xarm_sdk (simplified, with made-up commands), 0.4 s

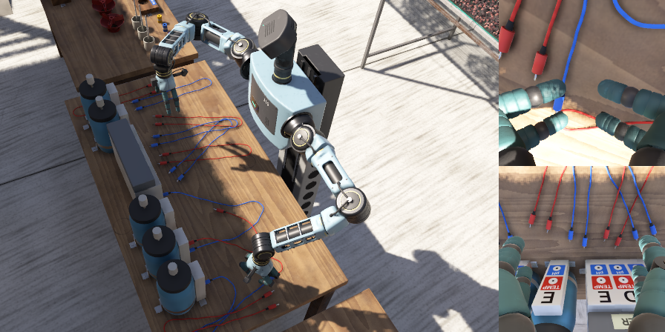R 382 -289 243, 0 0 -100, 0 100 0, 112, tips 19 -66 131, 19 66 131, -19 66 131, -19 -66 131. L 344 458 55, 1 0 -100, 49 -87 0, 26, tips 19 21 109, 19 -21 109, -19 -21 109, -19 21 109. Base. Camera 749 1036 1626, -30 -52 -80, -90 44 5
right.set_servo_cartesian([381.7, -289.4, 243.2, 179.9, -0.2, -179.9])
right.set_gripper_position(850)
right.move_thumb(18.6, -65.9, 131.1)
right.move_index(18.6, 65.7, 131.2)
right.move_middle(-18.6, 65.7, 131.2)
right.move_ring(-18.6, -65.8, 131.2)
left.set_servo_cartesian([344.3, 458.1, 55.4, 180.0, -0.4, 29.3])
left.set_gripper_position(199)
left.move_thumb(18.6, 21.0, 109.3)
left.move_index(18.6, -21.3, 109.2)
left.move_middle(-18.6, -21.2, 109.4)
left.move_ring(-18.6, 21.4, 109.3)
base.move(0.0, 0.0, 0.0)

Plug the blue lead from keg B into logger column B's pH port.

right.set_servo_cartesian([382.0, -289.6, 243.0, 179.9, -0.2, -179.9])
right.move_thumb(18.6, -65.8, 131.2)
right.move_ring(-18.6, -65.7, 131.2)
left.set_servo_cartesian([314.8, 472.9, 34.3, 180.0, -0.3, 16.1])
left.set_gripper_position(197)
left.move_thumb(18.6, 20.8, 109.2)
left.move_index(18.6, -21.2, 109.4)
left.move_middle(-18.6, -21.1, 109.5)
left.move_ring(-18.6, 21.4, 109.4)
base.move(0.1, 0.0, 0.0)
